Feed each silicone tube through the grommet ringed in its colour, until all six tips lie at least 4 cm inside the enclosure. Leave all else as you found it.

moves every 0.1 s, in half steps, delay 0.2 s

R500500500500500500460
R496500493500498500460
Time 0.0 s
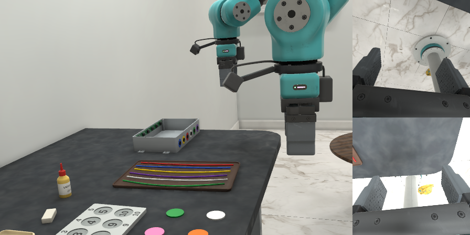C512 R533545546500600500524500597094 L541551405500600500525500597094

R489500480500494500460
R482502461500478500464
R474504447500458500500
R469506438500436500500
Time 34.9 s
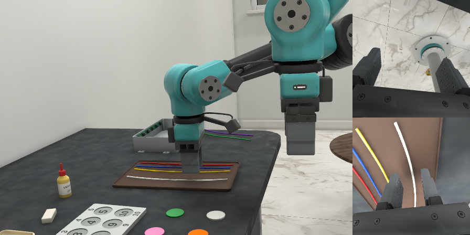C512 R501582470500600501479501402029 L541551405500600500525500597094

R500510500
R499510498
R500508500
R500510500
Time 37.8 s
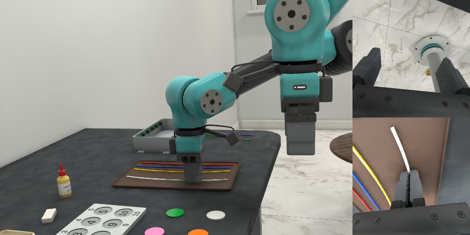C512 R501588470500600500479500402003 L541551405500600500525500597094

R505408511501504498500
R513386526502522499500
R520388536499546498500
R527404547498570499500
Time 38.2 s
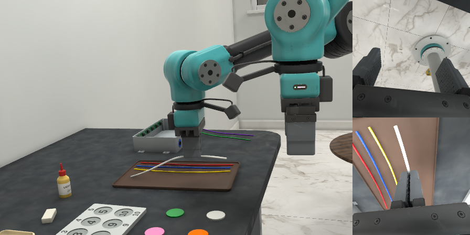C512 R502572472501600500475500403003 L541551405501600500525500597094

R531430554499586496500
R536448565499594496500
R540464572499594496500
R541478576498594499500
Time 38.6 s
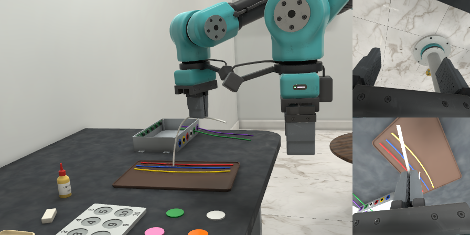C512 R508553483502600499428500431003 L541551405501600500525500597094

R544492579498596499500
R542500580498594499500
R542504580498594501500
R539508579498594501500
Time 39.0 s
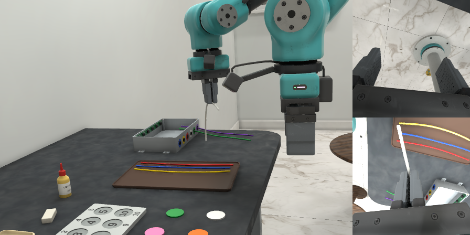C512 R515549498501600496401500487003 L541551405501600500525500597094

R540512580498596501500
R538518579498594501500
R535524578501594502500
R533532578501596502500
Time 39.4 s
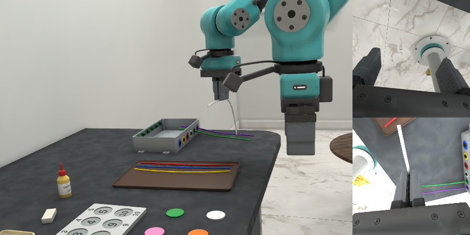C512 R524551515497600495417500555003 L541551405501600500525500597094

R531538577499594502500
R526546576499594502500
R518556574501592504500
R504574576503578503500
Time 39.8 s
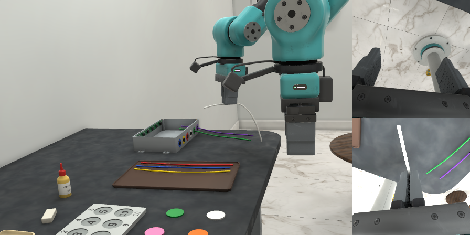C512 R531557533492600498474500596003 L541551405500600500525500597094

R489588575501558502500
R472580559501530502500
R467566540
R469546525
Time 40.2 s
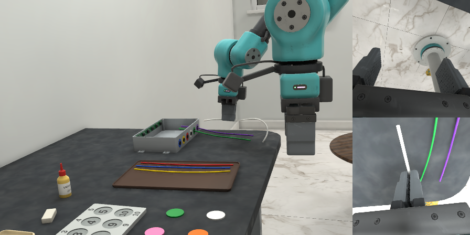C512 R531575551491600503533500594003 L541551405500600500525500597094

R478528512500500500500
R485516506
R491510504
R496504501
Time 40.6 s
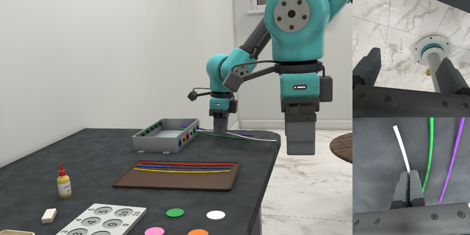C512 R525584555491600504535500594003 L541551405500600500525500597094

hold
hold
R497500505
R496502507501500502500
R494502508
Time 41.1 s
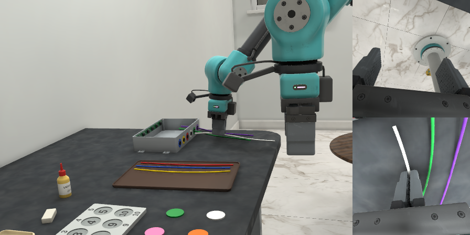C512 R525585556491600504535500594003 L541551405500600500525500597094

R493502506
R493502504
R495500503
R494500502
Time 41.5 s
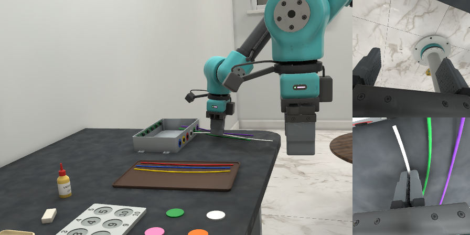C512 R523585557490599504535500594003 L541551405500600500525500597094

R494500502
R492500502
R492500502
hold
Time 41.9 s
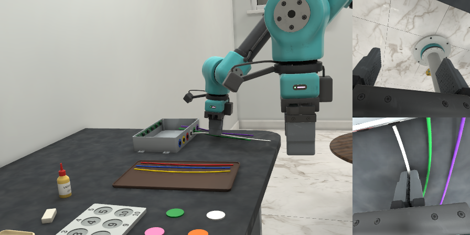C512 R522585558490599504535500594003 L541551405500600500525500597094

hold
hold
R488500503
R477502506
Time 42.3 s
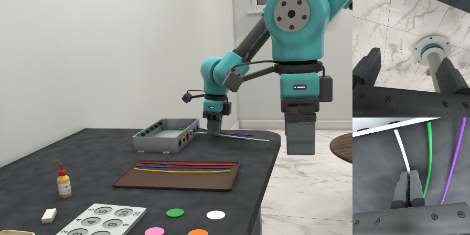C512 R521585558490599504535500594003 L541551405500600500525500597094

R472502510
R468500511
R467500509
R468500511
